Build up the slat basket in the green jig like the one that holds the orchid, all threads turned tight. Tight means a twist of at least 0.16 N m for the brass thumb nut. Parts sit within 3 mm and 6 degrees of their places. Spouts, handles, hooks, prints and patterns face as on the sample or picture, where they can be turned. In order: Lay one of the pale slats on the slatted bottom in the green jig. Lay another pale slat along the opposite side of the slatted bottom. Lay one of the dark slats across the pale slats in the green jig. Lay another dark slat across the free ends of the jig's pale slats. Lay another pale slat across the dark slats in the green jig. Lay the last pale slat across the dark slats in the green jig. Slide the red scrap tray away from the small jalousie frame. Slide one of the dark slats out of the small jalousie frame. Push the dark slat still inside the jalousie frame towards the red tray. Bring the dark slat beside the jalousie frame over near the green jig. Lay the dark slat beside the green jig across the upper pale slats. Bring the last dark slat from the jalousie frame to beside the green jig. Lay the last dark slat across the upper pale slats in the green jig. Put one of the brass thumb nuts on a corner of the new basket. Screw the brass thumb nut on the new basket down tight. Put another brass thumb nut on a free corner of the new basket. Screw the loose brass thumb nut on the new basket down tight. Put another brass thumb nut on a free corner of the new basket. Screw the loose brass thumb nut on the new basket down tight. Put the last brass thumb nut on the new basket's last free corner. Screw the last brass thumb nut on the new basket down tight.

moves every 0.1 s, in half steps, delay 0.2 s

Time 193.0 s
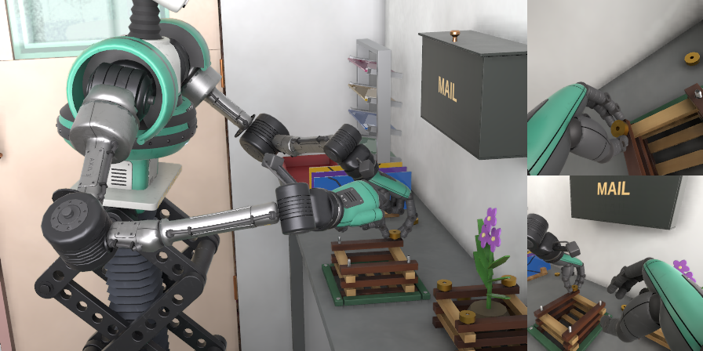C516 R536599533511571570586458529032t515523625i524571626m506570625r490540566l478539559e429587498 L564629593500600501400499508019t515469624i523435625m506436625r490460563l479461556e497594668

L502500502498600500500t500491497m500505498r500500497l500500498
L502500502498600502500t500490497l500500498
L502500502498600502500i499506498r500499497l500499498
L502500502498600502500l500499498
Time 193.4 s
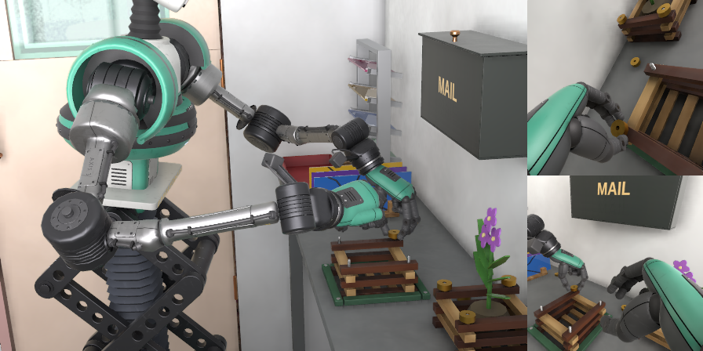C516 R536599533511571570586458529032t515523625i524571626m506570625r490540566l478539559e429587498 L564629593500600502425499566018t515469624i524435625m507437625r490460560l479460554e500589680

L504498503498592500500
L502498500498578500500t500492498i499505499
L500498500500552500500t500497499i500502499m500502499
L500498498500524502500t500501500i500499500m500499500l500500501
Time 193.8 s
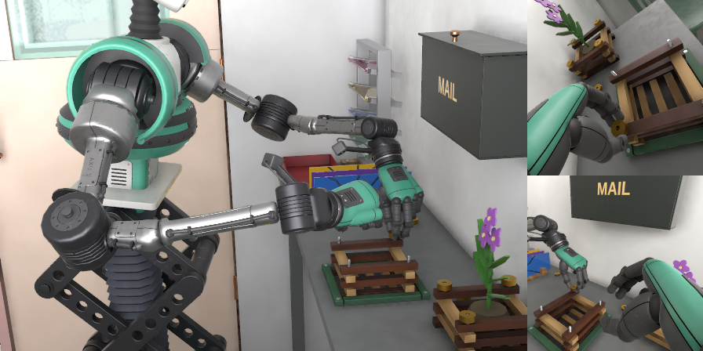C516 R536599533511571570586458529032t515523625i524571626m506570625r490540566l478539559e429587498 L564629594501600501490499599018t515469624i524435625m507437625r491459557l478459552e505583675

L498498498500482502500r500500501
L498498500500444500500t500501500i500498500m500498500
L498500502500418500500t500501500i500497500m500497500
L498500500500406500500t501502500m500497500
